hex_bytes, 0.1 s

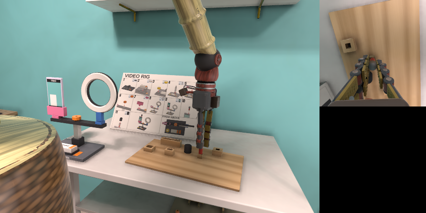R 151 274 692, 0 100 -1, -52 -1 -85, 17. Camera 1142, 1 22 98, 100 -3 0

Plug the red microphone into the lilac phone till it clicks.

8007FB7E7800800800F05
